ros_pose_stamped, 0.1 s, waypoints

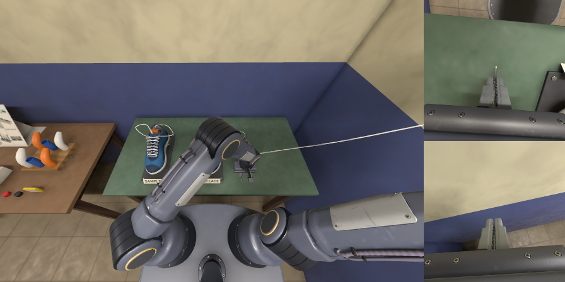R 277 -637 632, -9 -64 -77, -99 14 0, 3. L 363 -171 39, 0 0 -100, 0 100 0, 4. Base. Head 0 54. Camera 45 -4 803, 59 0 -81, 0 -100 0
right_pose: {position: {x: 0.2766, y: -0.6365, z: 0.6322}, orientation: {x: 0.617, y: -0.709, z: 0.224, w: 0.258}}
right_gripper: {position: 0.0027}
left_pose: {position: {x: 0.3631, y: -0.1714, z: 0.0392}, orientation: {x: 0.001, y: 1.000, z: -0.001, w: 0.001}}
left_gripper: {position: 0.0040}
base: {forward: 0.0000, left: 0.0000, turn_left: 0.000}
head: {pan: 0.000, tilt: 0.942}

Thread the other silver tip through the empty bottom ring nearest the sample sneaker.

right_pose: {position: {x: 0.2765, y: -0.6359, z: 0.6325}, orientation: {x: 0.617, y: -0.710, z: 0.222, w: 0.255}}
right_gripper: {position: 0.0000}
left_pose: {position: {x: 0.3817, y: -0.1478, z: 0.0862}, orientation: {x: 0.076, y: 0.997, z: -0.003, w: 0.006}}
left_gripper: {position: 0.0000}
base: {forward: -0.0003, left: 0.0000, turn_left: 0.000}
head: {pan: -0.006, tilt: 0.942}
